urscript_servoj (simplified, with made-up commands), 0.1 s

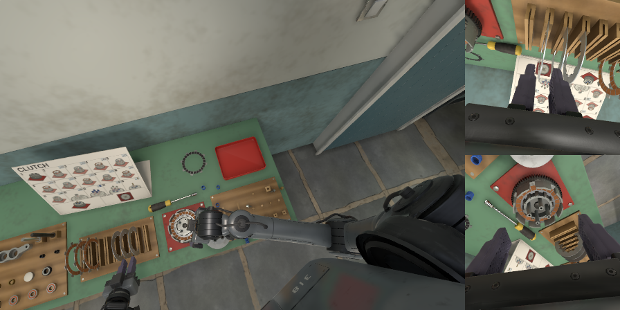R joints -9 7 -43 107 -7 -76 7, 306 45 981, 21 26 -94, -70 71 5, 94. L joints -23 44 -20 95 -8 -11 33, 378 319 902, 66 -27 -71, 38 92 0, 22. Torso joints 667. Base. Head -39 69. Camera 203 -36 1774, 28 -23 -93, -64 -77 0
right: servoj([-0.1608, 0.1234, -0.7528, 1.8753, -0.1280, -1.3343, 0.1142])
right: rq_move(0)
left: servoj([-0.4023, 0.7595, -0.3475, 1.6588, -0.1410, -0.1862, 0.5702])
left: rq_move(194)
set_torso([0.667])
set_base([0.000, 0.000, 0.0000])
set_head([-0.6888, 1.2000])

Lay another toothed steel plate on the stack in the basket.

right: servoj([-0.1610, 0.1233, -0.7519, 1.8758, -0.1284, -1.3347, 0.1138])
left: servoj([-0.3435, 0.7198, -0.3745, 1.5944, -0.1508, -0.1792, 0.5485])
set_base([0.000, 0.000, 0.0001])
